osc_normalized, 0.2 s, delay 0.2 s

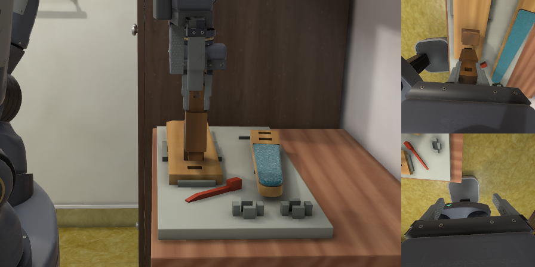R 366 -93 313, 0 0 -100, 0 -100 0, 110. L 466 245 184, 0 0 -100, 98 -18 0, 29. Camera 170 -962 483, 24 93 -28, 97 -24 2

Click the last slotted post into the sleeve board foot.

[0.000, 0.000, 0.000, 0.000, 0.000, 0.000, -1.00, -0.006, 0.001, -0.065, 0.000, 0.000, 0.000, 1.00]
